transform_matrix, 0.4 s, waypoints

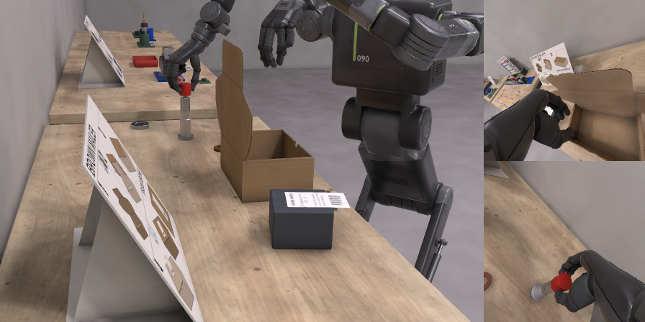R 321 -483 154, 0 0 -100, 88 -47 0, 27, tips 14 25 124, 24 67 125, 6 67 125, -10 43 57, -22 42 51. L 497 -73 292, 0 0 -100, -100 0 0, 22, tips 15 -28 124, 24 -65 125, 6 -65 125, -10 -40 66, -22 -39 60. Base. Camera 1673 645 495, -79 -54 -31, -57 82 1
right matrix: 0.466 0.885 -0.002 0.321 0.885 -0.466 0.002 -0.483 0.001 -0.003 -1.000 0.154; gripper: 0.027; thumb: 0.014 0.025 0.124; index: 0.024 0.067 0.125; middle: 0.006 0.067 0.125; ring: -0.010 0.043 0.057; little: -0.022 0.042 0.051
left matrix: 0.001 -1.000 -0.003 0.497 -1.000 -0.001 0.004 -0.073 -0.004 0.003 -1.000 0.292; gripper: 0.022; thumb: 0.015 -0.028 0.124; index: 0.024 -0.065 0.125; middle: 0.006 -0.065 0.125; ring: -0.010 -0.040 0.066; little: -0.022 -0.039 0.060
base: 0.000 0.000 0.000

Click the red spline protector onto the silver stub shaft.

right matrix: 0.466 0.885 -0.002 0.321 0.885 -0.466 0.001 -0.484 0.000 -0.003 -1.000 0.143; gripper: 0.011; thumb: 0.018 0.056 0.113; index: 0.022 0.049 0.119; middle: 0.006 0.052 0.119; ring: -0.010 0.044 0.056; little: -0.021 0.041 0.052
left index: 0.024 -0.066 0.125; middle: 0.007 -0.065 0.125
